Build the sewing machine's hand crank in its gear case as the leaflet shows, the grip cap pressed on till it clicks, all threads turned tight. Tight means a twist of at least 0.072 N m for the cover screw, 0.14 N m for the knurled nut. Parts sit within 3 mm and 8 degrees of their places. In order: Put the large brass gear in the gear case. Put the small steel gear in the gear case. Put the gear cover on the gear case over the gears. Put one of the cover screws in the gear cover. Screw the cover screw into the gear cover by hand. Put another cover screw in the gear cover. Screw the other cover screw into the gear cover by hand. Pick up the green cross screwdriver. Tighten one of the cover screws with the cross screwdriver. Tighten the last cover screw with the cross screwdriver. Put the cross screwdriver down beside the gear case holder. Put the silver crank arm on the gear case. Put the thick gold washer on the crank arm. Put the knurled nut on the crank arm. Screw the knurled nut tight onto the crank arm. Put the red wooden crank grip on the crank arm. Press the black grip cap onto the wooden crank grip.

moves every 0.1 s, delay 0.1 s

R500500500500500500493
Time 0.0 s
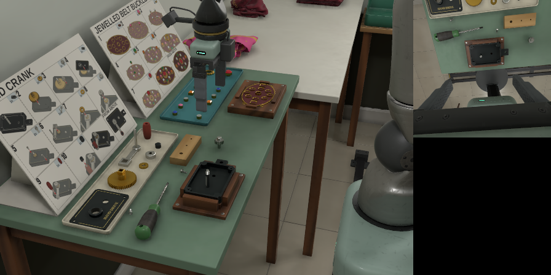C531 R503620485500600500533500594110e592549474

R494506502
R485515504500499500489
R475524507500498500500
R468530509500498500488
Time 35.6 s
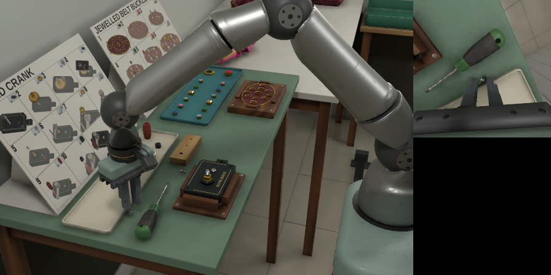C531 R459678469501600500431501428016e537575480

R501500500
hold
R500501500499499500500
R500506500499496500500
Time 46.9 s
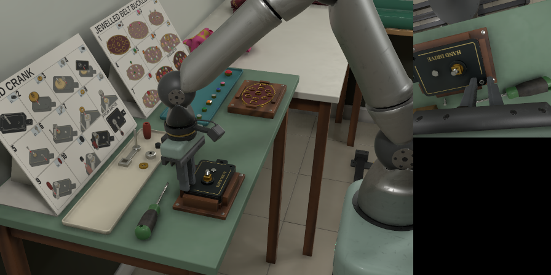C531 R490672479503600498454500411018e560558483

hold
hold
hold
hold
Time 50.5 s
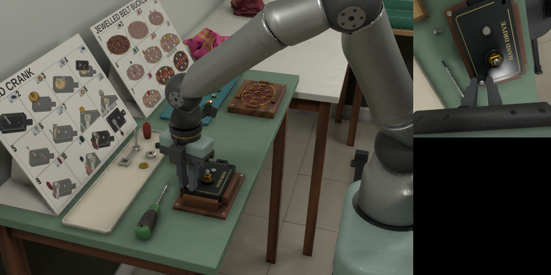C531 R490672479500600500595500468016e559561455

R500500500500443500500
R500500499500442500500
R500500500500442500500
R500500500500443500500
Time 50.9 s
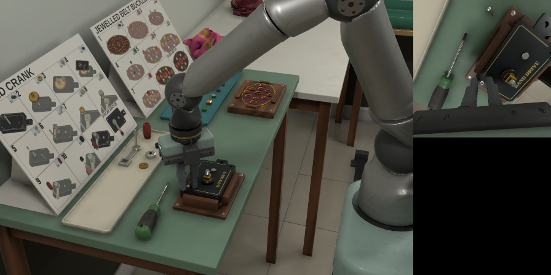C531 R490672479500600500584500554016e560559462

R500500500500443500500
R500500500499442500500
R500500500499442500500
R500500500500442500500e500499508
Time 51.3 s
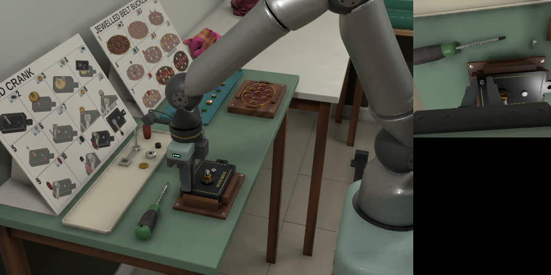C531 R490672479500600499510500599016e560558468

R500500500500443500500
R500500500500443500500
R500500501500442500500
R500500500500442500500
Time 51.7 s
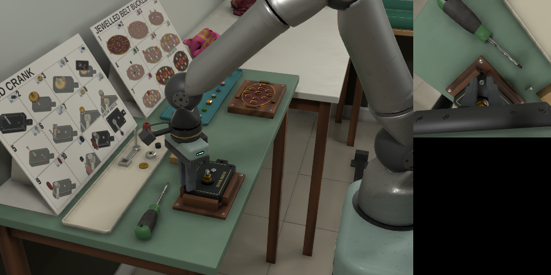C531 R490672479500600500428500570016e560558472

R500500500500442500500
R500500500500442500500
R500500500500442500500
R500500500500442500500
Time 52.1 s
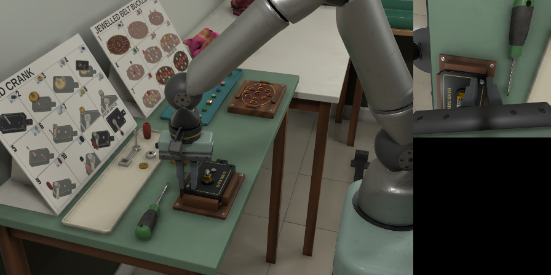C531 R490672479500600500401500487016e561558477

R500500500499443500500
R500501500499443500500e500500508
R500500500500446500484
R500500499500467500500
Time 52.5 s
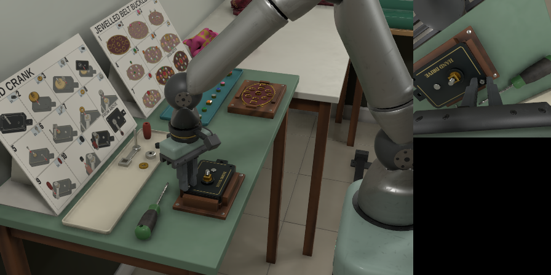C531 R490672479501600500446500416010e561558481

R500500501500489500500
hold
R500500501500505500500
R500500501500526500500
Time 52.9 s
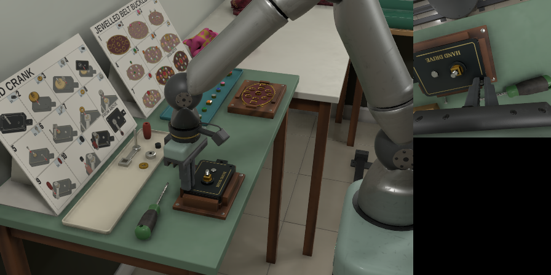C531 R490672479501600500452500412007e561558482

R500500500500547500500
R500501500501556500500
R500501500501558500500
R500501500500559500500
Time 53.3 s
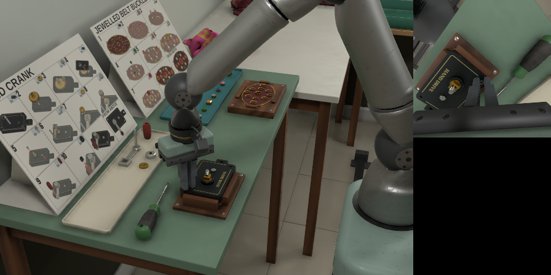C531 R490672479500600500404500474007e561558478

R500501500500558500500
R500501500500557500500
R500501500500558500500
R500501500500558499500
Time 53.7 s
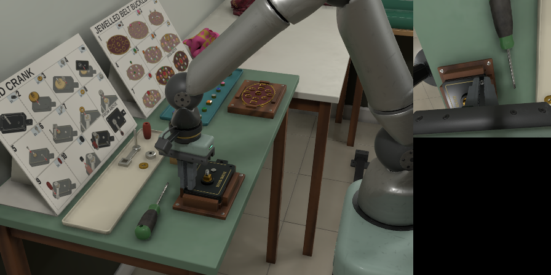C531 R490672479500600500420500560007e560558473

R500501500500557499500e499502486
R500501500500558500500
R500501500501558500500
R500501500500558500500
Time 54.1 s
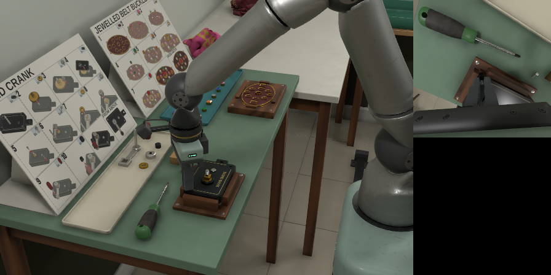C531 R490672479500600500496500600007e560558468

R500501500500558500500
R500501500500558499500
R500501500500558500500
R500501500500558500500e498502484
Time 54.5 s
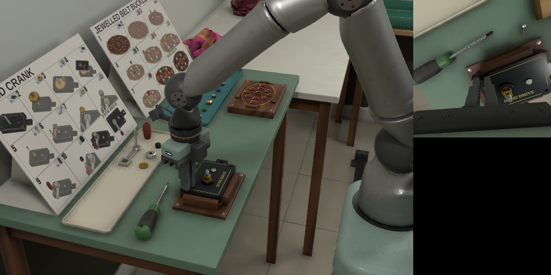C531 R490672479500600500576500565007e560559463

R500501500500558500500
R500501500500557500500
R500501500500557500500
R500501500500558499500
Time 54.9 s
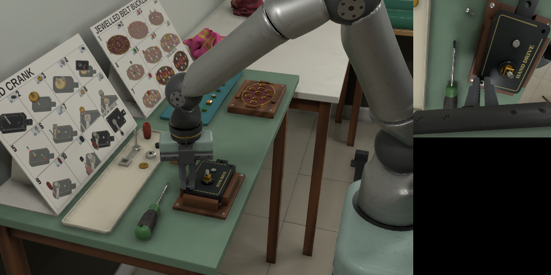C531 R490672479500600499598500481007e559560456

R500501500500558499500
R500501500501558500500e497508478
R500501500501553500510
R500501500500533500508
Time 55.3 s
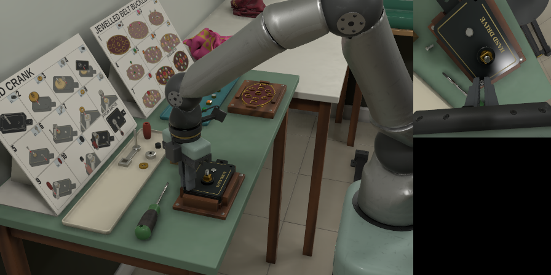C531 R490672479500600500549500413016e558563448

R500501500500511500500
hold
R500500500
hold
hold
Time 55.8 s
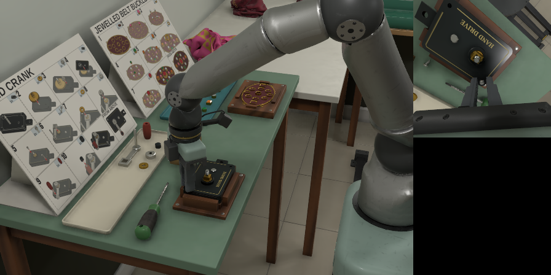C531 R490673479500600500540500408015e557564447

R500500500500475500500
R500500500500450500500
R500500501500443500500
R500500500500443500500
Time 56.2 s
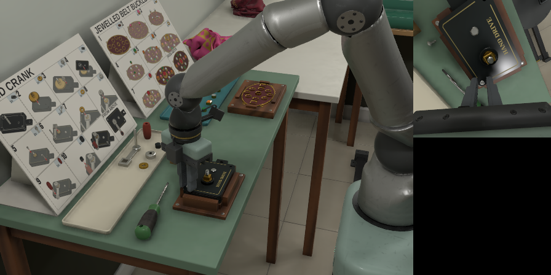C531 R490673479500600500585500447015e558561453

R500500500500442500500
R500500500500442500500
R500500500500443500500
R500500500499443500500
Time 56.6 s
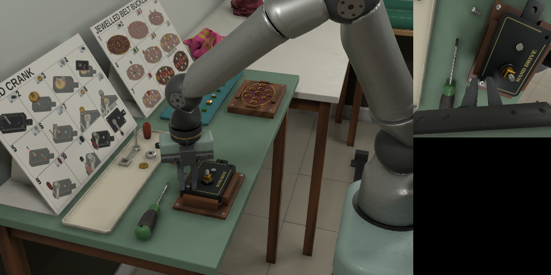C531 R490673479500600500594500533015e559559460

R500500500499442500500
R500500500500442500500e501498509
R501500500500442500500
R500500499500442500500
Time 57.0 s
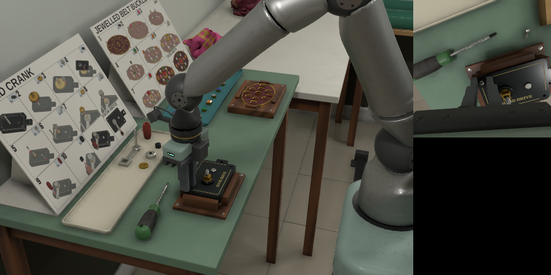C531 R490673479500600500532500595015e560558466

R500500500500442500500
R500500500500443500500
R500500501500442500500
R500500500500442500500
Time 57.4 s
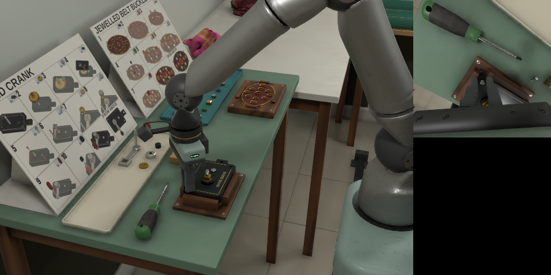C531 R490673479500600500446500584015e560558471

R500500500500443500500
R500500500500443500500
R500500500500442500500
R500500500500442500500
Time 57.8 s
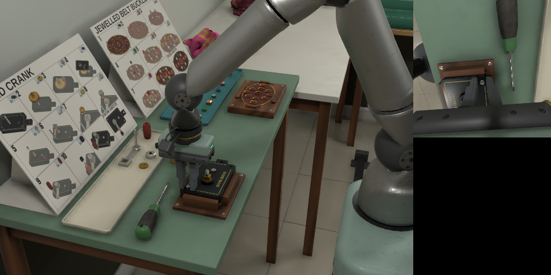C531 R490673479500600500401500510015e560558476

R500500500500442500500e500500507
R500500500499443500500
R500500500499442500500
R500500501500446500485
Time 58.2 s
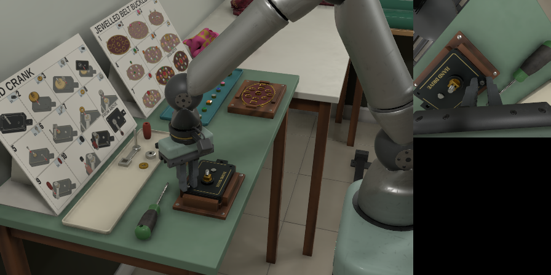C531 R490673479500600500430500428015e560558481

R500500500500467500500
R500500500500489500500
hold
R500500500500505500500
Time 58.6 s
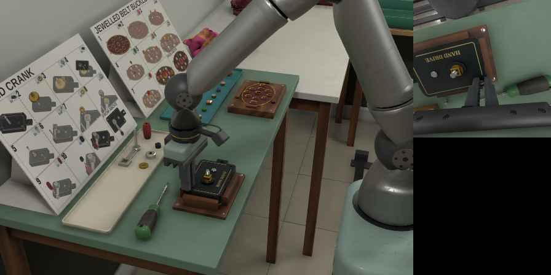C531 R490673479500600500454500411008e560558482

R500500500500525500500
R500500500500547500500
R500500500500556500500
R500500500500558500500
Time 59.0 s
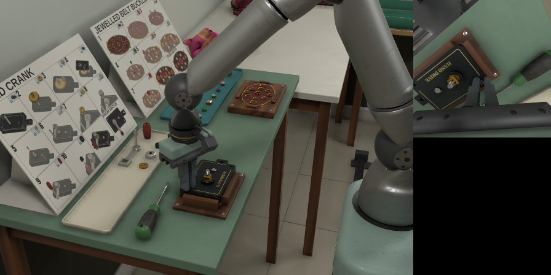C531 R490673479500600500412500453008e560558479

R500500499500558500500
R500500499501558500500
R500500499501558500500e499500486
R500500500500558500500
